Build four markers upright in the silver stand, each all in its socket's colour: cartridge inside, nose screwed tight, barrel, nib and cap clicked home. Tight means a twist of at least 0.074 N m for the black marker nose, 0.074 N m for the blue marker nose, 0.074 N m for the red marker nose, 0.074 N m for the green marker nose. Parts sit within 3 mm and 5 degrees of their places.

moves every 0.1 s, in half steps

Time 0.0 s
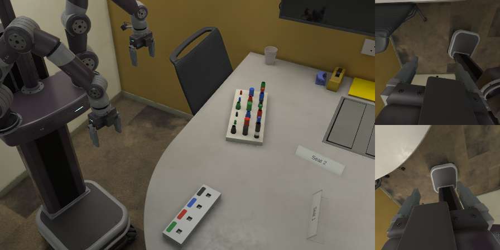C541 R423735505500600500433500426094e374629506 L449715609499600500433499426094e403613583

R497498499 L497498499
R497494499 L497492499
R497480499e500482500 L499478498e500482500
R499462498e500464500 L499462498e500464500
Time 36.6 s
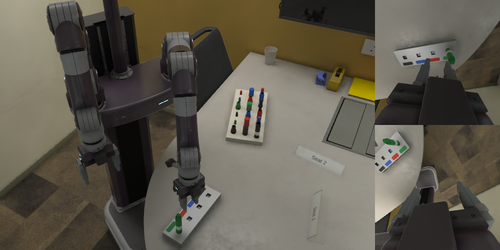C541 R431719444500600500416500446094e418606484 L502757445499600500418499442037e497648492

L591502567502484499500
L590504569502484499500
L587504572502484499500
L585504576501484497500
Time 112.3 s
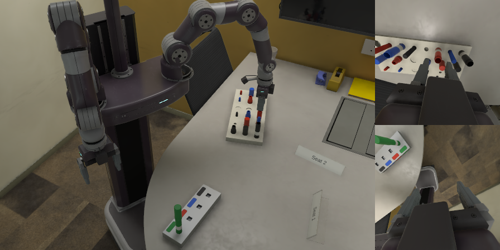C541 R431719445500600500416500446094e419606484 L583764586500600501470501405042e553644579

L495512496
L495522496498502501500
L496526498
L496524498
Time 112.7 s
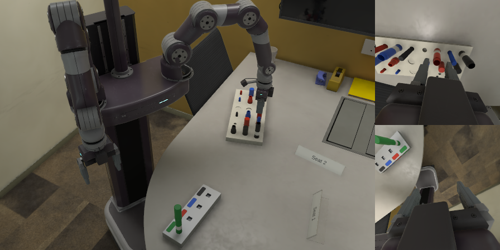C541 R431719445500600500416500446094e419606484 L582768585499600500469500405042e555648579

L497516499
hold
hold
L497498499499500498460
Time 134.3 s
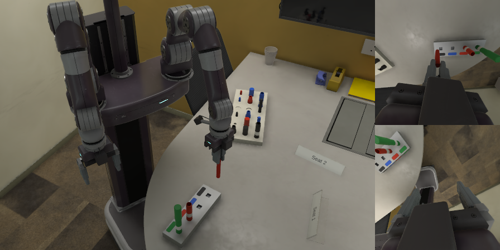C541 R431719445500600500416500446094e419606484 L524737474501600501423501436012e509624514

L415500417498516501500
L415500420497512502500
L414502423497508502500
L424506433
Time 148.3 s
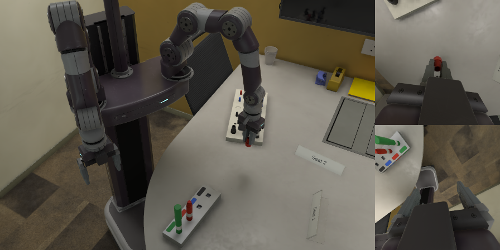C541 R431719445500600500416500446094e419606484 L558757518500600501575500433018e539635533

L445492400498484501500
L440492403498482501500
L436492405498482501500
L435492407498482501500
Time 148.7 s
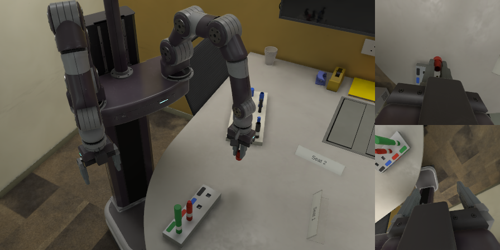C541 R431719445500600500416500446094e419606484 L546756498500600501582500443018e529635520

L431492409498482501500
L429492413498482501500
L427490414498484501500
L424492416498484501500
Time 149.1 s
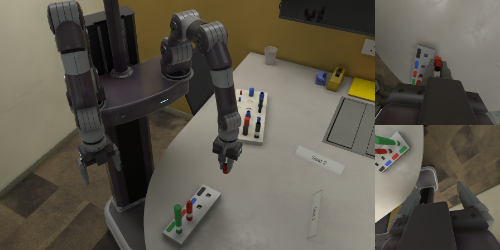C541 R431719445500600500416500446094e419606484 L532754480501600501589500454018e518636510

L421492418498482501500
L418492420498482501500
L417492423497482502500
L415494427497482502500
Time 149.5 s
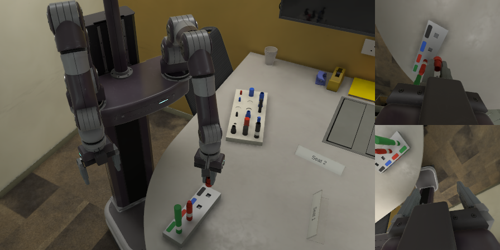C541 R431719444500600500416500446094e419606484 L515753464500600501594500466018e506638503

L417496430498482501500
L425502439498482501500
L439508452498484501500
L459512472498486501500
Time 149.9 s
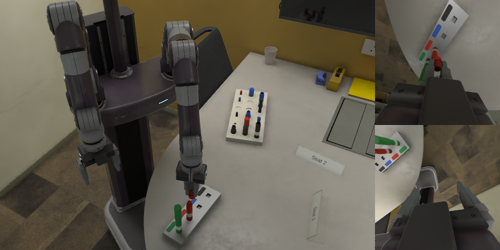C541 R431719444500600500416500446094e419606484 L501754452501600501598500478018e497643497

L478514486498490501500
L492510496
hold
hold
hold
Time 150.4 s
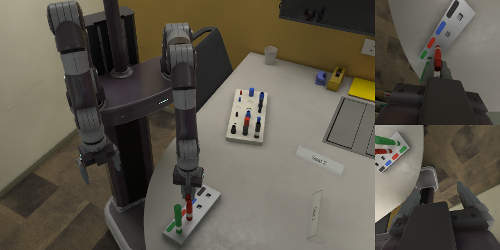C541 R431719444500600500416500446094e418606484 L499755451500600500598500481018e495645495

L499498503
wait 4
L502498503
hold
L501498504
hold
hold
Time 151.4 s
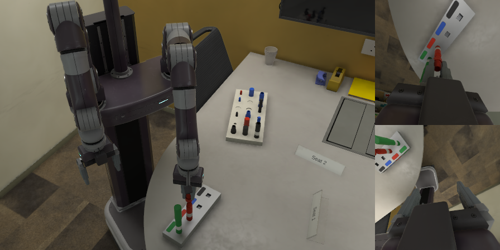C541 R431719444500600500416500446094e419606484 L499755451500600500598500481018e495645495

hold
L501500502
L503502501
L503506501
L500508500
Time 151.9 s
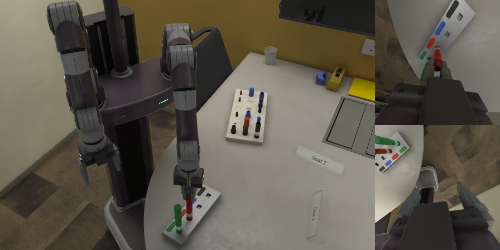C541 R431719444500600500416500446094e419606484 L500757451500600500598500481018e495646495

L500510500
L499514503
L499514503
L499510503
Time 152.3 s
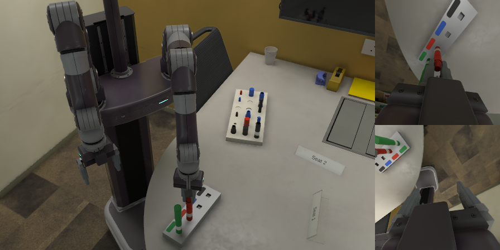C541 R431719444500600500416500446094e418606484 L499760450500600500598500481018e495648494

L501506502
L502506503
L501506504
L499504503
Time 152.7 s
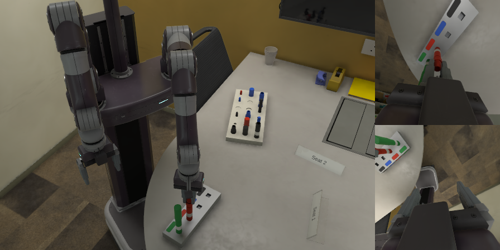C541 R431719444500600500416500446094e418606484 L499761451500600500598500481018e495649494

L499504503
L499504503
hold
L501504502
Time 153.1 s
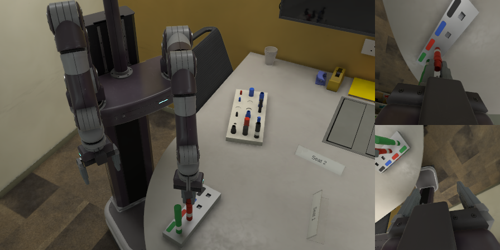C541 R431719445500600500416500446094e419606484 L499761451500600500598500481018e495650494

hold
hold
hold
L499504503500524500500
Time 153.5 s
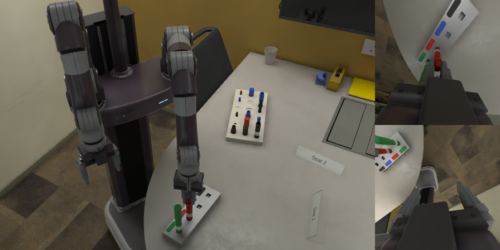C541 R431719445500600500416500446094e419606484 L500761451500600501598500480018e495650493

L499504503500568500500
L499504503500600500500
L499502503500612500500
L501502504500614500500
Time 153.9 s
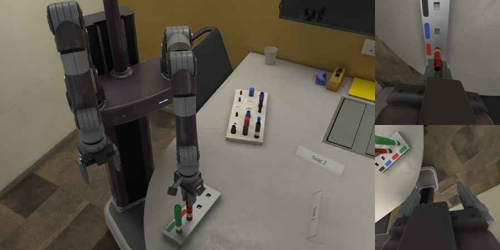C541 R431719444500600500416500446094e419606484 L499761450500600501561500421018e495650493

L502502503500614500500
L502502503500614500500
L502502503500614500500
L501504502500616500500
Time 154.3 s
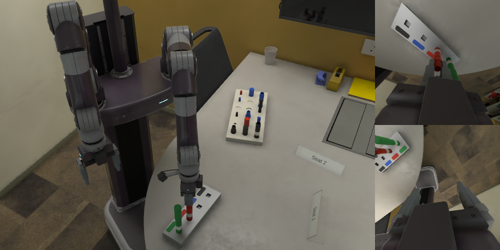C541 R431719445500600500416500446094e419606484 L499762451499600500483500401018e496650494

L501504502499614498500
L501502502499614498500
L501502502499614498500
L503504501499616498500
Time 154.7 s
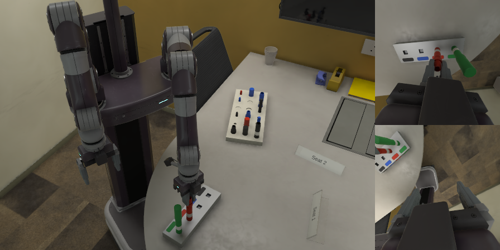C541 R431719444500600500416500446094e419606484 L499762451499600501416500445018e496650493

L503502501499616498500
L501502502499616498500
L501502502499614498500
L501502502497614499500
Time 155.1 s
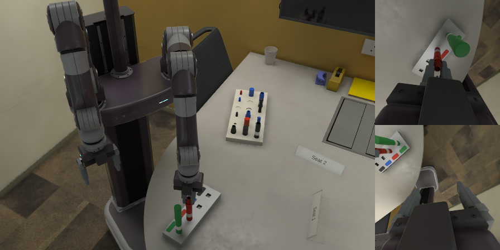C541 R431719444500600500416500446094e419606484 L499762451499600501403499525018e495651493

L503502501497616499500
L503504501497614499500
L500504500497614499500
L500504500497616499500
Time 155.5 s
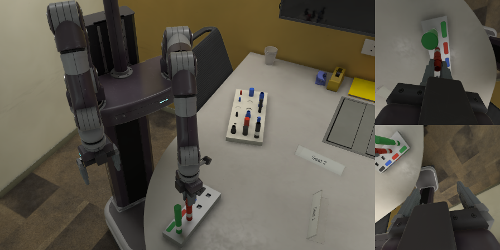C541 R431719445500600500416500446094e419606484 L499762451500600501453499588018e496651493

L500502500497616499500
L500502500497614499500
L500502500497614499500
L500502500497614499500
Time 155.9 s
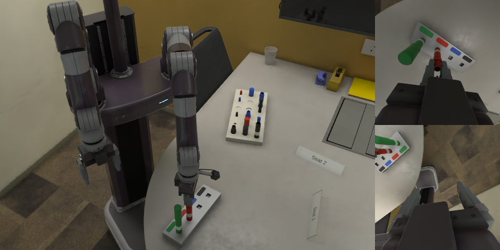C541 R431719445500600500416500446094e419606484 L499762451500600502533498594018e495651493

L501504502498616501500
L501502502498614501500
L501502502498614501500
L499502503498590501500
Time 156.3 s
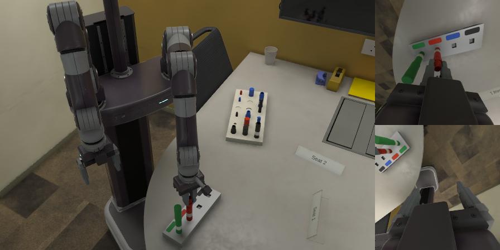C541 R431719444500600500416500446094e419606484 L500762451500600501591499541018e495651493

L499502503498546501500
L499502503498514501500
hold
hold
L498500501498500501510
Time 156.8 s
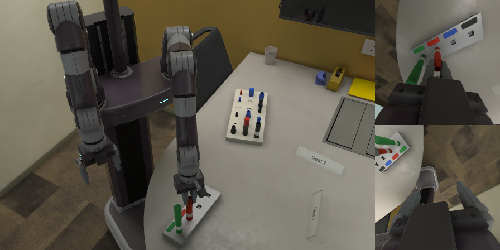C541 R431719445500600500416500446094e419606484 L500762451500600501595500530018e495651493

L500498500498492501509
L501498502500454500500
L501496502500412500500
L499498503500390500500
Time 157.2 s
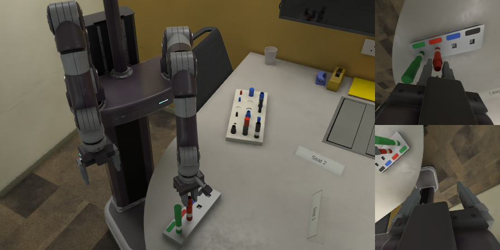C541 R431719444500600500416500446094e418606484 L500762450500600501581499559027e495651493

L499498503498386501500
L499498503500386500500
L499498503500386500500
L499498503500386500500
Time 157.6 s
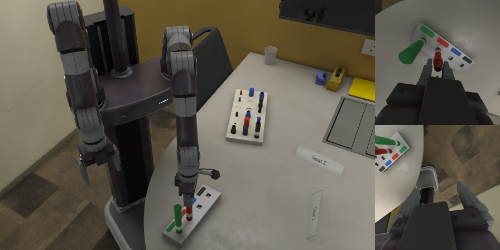C541 R431719444500600500416500446094e418606484 L499762450500600501511499599027e495650493

L501498502500386500500
L501498502500386500500
L499498503500386500500
L499498503500384500500
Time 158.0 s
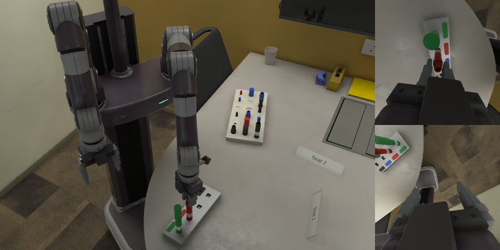C541 R431719444500600500416500446094e418606484 L499762451500600500433500575027e495650494

L501498502500386500500
L501500502500386500500
L499500503500386500500
L499498503500386500500
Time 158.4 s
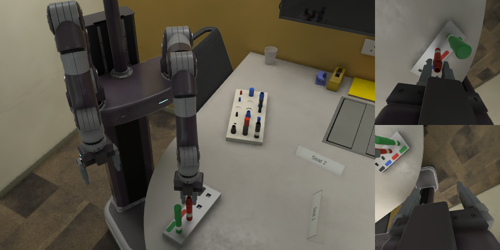C541 R431719444500600500416500446094e418606484 L499762450500600501400500500027e495651493

L501498504500386500500
L502498503498386501500
L501498502498386501500
L501498502500386500500
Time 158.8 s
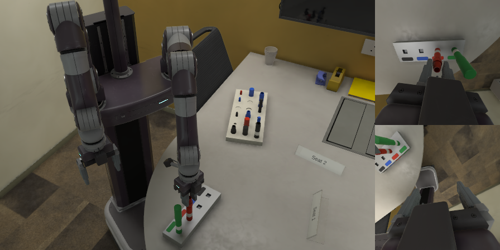C541 R431719444500600500416500446094e418606484 L500762451500600500433500426027e496650494

L499498503500386500500
L499498503500386500500
L499498503500386500500
L499498503500384500500
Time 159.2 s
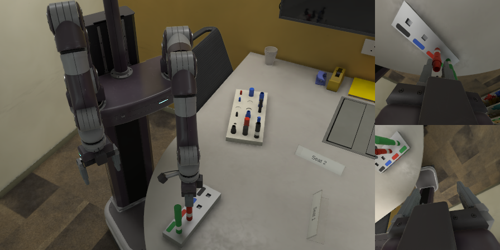C541 R431719444500600500416500446094e418606484 L499762451500600501509501400027e495650494

L499498503500386500500
L501498502500386500500
L501498502499386498500
L501498502499386498500
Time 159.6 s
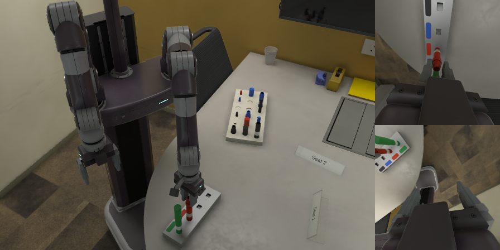C541 R431719444500600500416500446094e418606484 L500762450500600501580500440027e495650493

L499500503498392501500
L499500503498432501500
L499498503500474500500
hold
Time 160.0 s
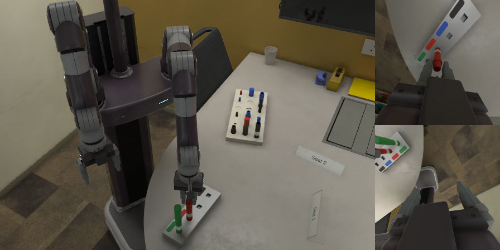C541 R431719444500600500416500446094e418606484 L499762451500600500599500488027e495650494

L501498502500500500472
hold
hold
hold
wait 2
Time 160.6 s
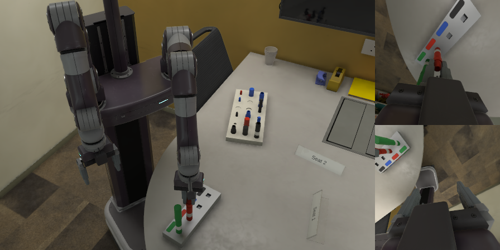C541 R431719444500600500416500446094e419606484 L499762451500600501599500488018e496650494

L499500503500526500500
L499502503500570500500
L499504503500602500500
L501504502500612500500
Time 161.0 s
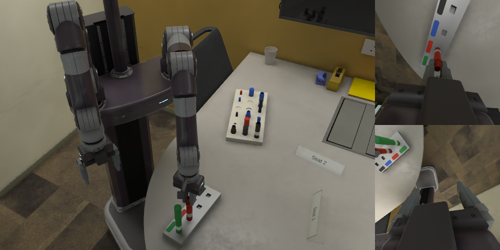C541 R431719445500600500416500446094e419606484 L499762450500600501585500447018e495651493

L502504503500614500500
L502504503500616500500
L502504503499616498500
L502504503499614498500
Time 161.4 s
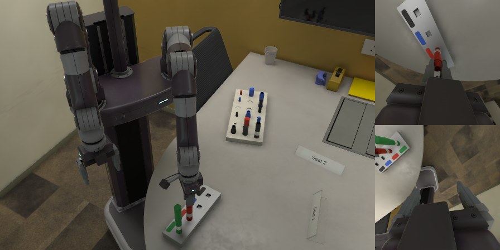C541 R431719444500600500416500446094e419606484 L499762451500600501518501402018e496651493

L502504503499614498500
L501502502499616498500
L501502502499616498500
L503504501499614498500
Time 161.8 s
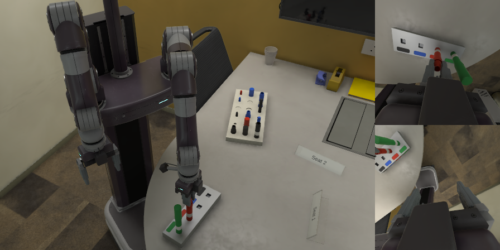C541 R431719444500600500416500446094e419606484 L499762451500600501439500421018e495651493

L503504501499614498500
L503502501499616498500
L501502502497616499500
L501504502497616499500
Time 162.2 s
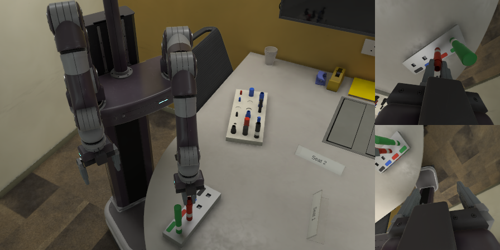C541 R431719444500600500416500446094e419606484 L499762451499600501400500492018e496651493

L501504502499614498500
L500502500499614498500
L500502500497616499500
L501502502497616499500
